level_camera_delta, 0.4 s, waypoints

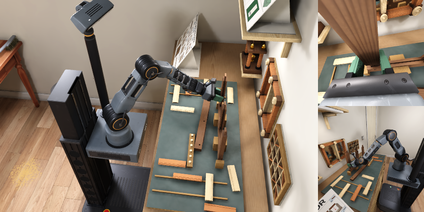R 313 1168 1201, 92 37 -14, -14 0 -99, 40. Base. Camera 1322, -2 72 70, 100 3 0

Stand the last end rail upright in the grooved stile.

R500503499500500500491 B500500500
